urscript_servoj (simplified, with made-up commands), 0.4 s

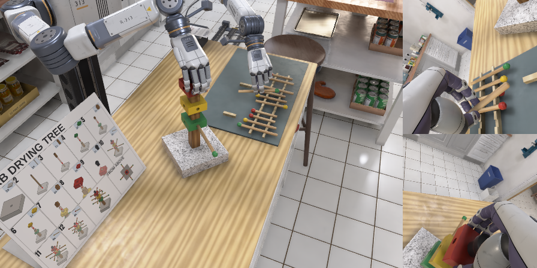R joints 97 13 -74 72 55 -96 67, 676 -44 288, 0 0 -100, 97 -26 0, 52, tips 15 7 124, 21 75 126, 4 73 125, -12 74 122, -28 69 109. L joints 80 53 -84 83 88 -38 -24, 688 259 105, 30 3 -95, -65 74 -18, 3, tips 15 -38 124, 24 -56 125, 5 -56 124, -10 -43 56, -22 -42 51. Torso joints 695. Base. Camera 1229 -622 882, -48 52 -70, 73 68 1
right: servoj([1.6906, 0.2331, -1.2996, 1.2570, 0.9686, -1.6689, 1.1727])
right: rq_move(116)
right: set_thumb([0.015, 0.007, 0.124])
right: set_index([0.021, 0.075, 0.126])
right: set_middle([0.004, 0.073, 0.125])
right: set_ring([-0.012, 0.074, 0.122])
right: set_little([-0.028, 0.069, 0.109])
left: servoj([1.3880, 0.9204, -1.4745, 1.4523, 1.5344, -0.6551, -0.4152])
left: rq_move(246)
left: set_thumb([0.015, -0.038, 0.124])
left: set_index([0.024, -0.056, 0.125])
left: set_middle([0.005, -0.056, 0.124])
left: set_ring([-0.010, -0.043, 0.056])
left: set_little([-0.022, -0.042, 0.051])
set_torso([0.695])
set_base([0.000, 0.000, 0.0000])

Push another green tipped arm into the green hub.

right: servoj([1.6826, 0.2331, -1.3033, 1.2544, 0.9681, -1.6630, 1.1729])
right: rq_move(157)
right: set_thumb([0.016, 0.044, 0.117])
right: set_index([0.020, 0.055, 0.121])
right: set_middle([0.004, 0.063, 0.123])
right: set_ring([-0.012, 0.068, 0.120])
left: servoj([1.3847, 0.7480, -1.4574, 1.6174, 0.7757, -0.7693, 0.5421])
left: rq_move(255)
left: set_thumb([0.018, -0.060, 0.114])
left: set_index([0.022, -0.045, 0.120])
left: set_middle([0.005, -0.047, 0.120])
set_torso([0.694])
set_base([0.000, 0.000, -0.0001])
